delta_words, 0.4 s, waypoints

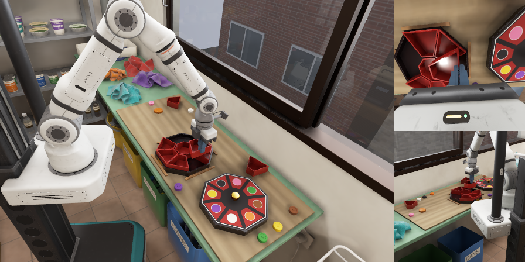R 61 670 760, 0 100 0, 55 0 -84, 2. Base. Camera 1601, 4 61 79, 100 -6 0

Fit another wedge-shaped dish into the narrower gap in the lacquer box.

R left 8 down 11 near 32 tipaway 0 close 2
